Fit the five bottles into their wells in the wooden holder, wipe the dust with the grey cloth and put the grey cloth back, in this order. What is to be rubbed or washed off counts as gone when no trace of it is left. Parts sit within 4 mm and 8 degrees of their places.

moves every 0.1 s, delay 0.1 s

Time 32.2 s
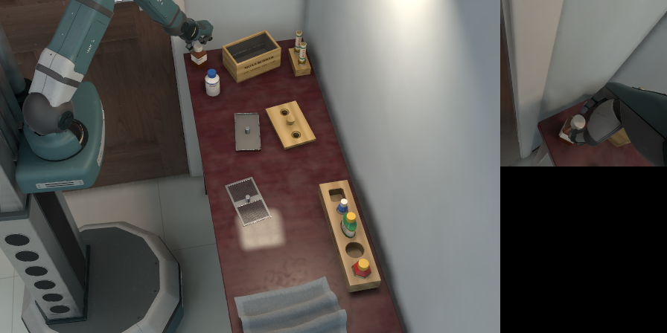C554 R459846621485597519578500563022t515520624i516572626m506544574e419723547

Rt500504500i500494500
Rt500504500i500494500
Rt500504500i500493500
Rt500504500i500493499
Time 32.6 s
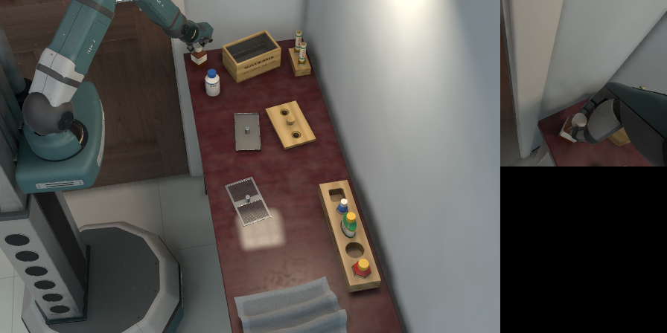C554 R459847621485597519578500563014t516525624i516565626m506544574e419724548

Rt500501500i500497499
Rt500504499i500494498m500500499
R500500500499498499500m500500497
R499499502494489494500t500506499
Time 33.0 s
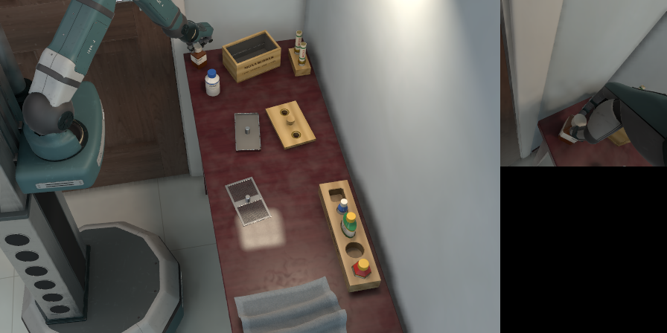C554 R459847621485597518577500563013t515525625i515562626m506544573e419724548

R498499503489480489500t500505499i501495499m500500497
R498499503488475486500
R497499502489474485500m500500497
R496499501491473484500
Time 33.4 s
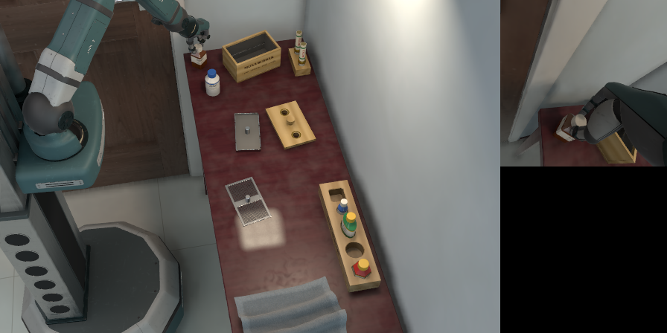C554 R459847621499600501554500584013t515525624i516562626m506544570e418725549

R496499501492474483500
R497500501494475482500
R497500500496479484500
R499499500499495496500
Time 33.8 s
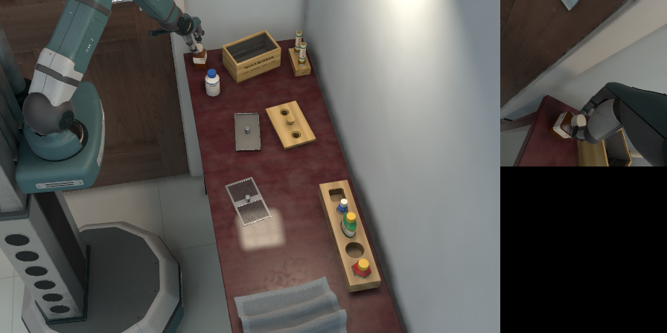C554 R458847621526596495519500598013t515525624i516562626m506544568e417724550

R502496500502512509500
R503491499503517512500
R504485496503514510500
R507476490502510505500
